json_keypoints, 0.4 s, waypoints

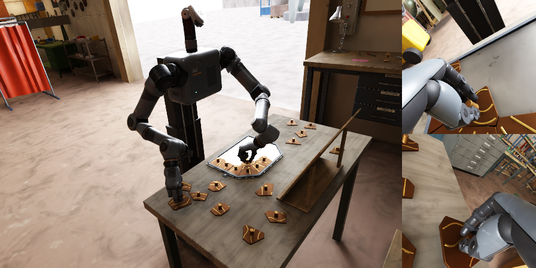R 364 -447 60, 5 -4 -100, 76 -65 7, 4, tips 17 35 123, 24 55 125, 6 56 125, -13 40 59. L 401 -14 35, -8 0 -100, 95 32 -7, 9, tips 17 -31 124, 24 -55 125, 6 -57 125, -14 -43 57. Base. Camera 1073 -907 802, -66 58 -47, 70 71 -10
{"right": {"points": [357.6, -442.4, 180.2, 355.0, -439.3, 59.6, 373.4, -455.1, 61.3], "thumb": [16.9, 34.9, 123.4], "index": [24.2, 55.4, 124.6], "middle": [5.6, 56.1, 124.8], "ring": [-13.3, 40.2, 59.2]}, "left": {"points": [410.2, -14.3, 154.5, 414.1, -9.3, 33.8, 387.1, -18.3, 35.9], "thumb": [16.7, -31.1, 123.5], "index": [24.2, -55.5, 125.5], "middle": [5.6, -57.0, 124.6], "ring": [-13.6, -43.2, 56.6]}, "base": [0.0, 0.0, 0.000]}

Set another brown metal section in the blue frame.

{"right": {"points": [351.9, -386.8, 197.4, 350.2, -386.0, 77.0, 369.4, -391.3, 78.3], "thumb": [18.7, 51.8, 117.2], "index": [23.3, 46.6, 120.5], "middle": [5.6, 46.3, 119.7], "ring": [-13.4, 42.0, 57.0]}, "left": {"points": [409.5, -13.6, 165.6, 420.5, -6.3, 44.4, 379.7, -20.1, 47.5], "thumb": [16.6, -27.4, 123.5], "index": [25.4, -67.1, 124.4], "middle": [5.6, -65.5, 124.6], "ring": [-13.6, -42.2, 61.6]}}
